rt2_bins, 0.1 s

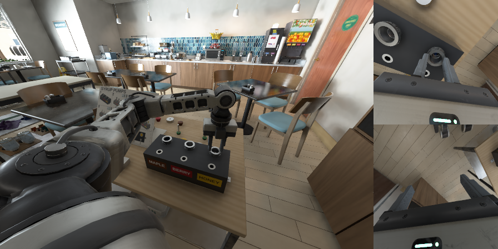R 311 -256 445, 0 0 -100, 0 100 0, 110. L 433 263 133, 0 0 -100, 68 -73 0, 35. Base. Head 48 32. Camera 100 66 477, 57 63 -54, 74 -67 0

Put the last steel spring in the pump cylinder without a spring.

0 128 128 128 128 128 128 0 128 128 133 128 128 128 154 128 128 128 128 128
